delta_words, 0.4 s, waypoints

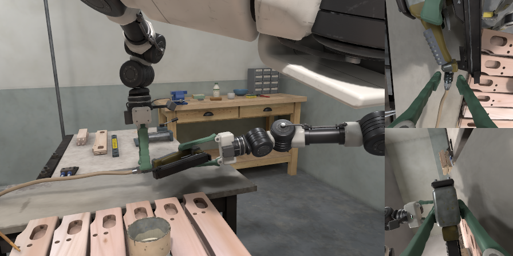R -31 270 813, -98 11 -16, 11 99 -2, 40. L -144 260 733, 2 100 -5, 26 -5 -96, 40. Camera 350, -1 22 98, 100 3 0

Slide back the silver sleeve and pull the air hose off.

R right 1 up 3 tipleft 1 close 9 L right 2 down 13 near 1 tipaway 0
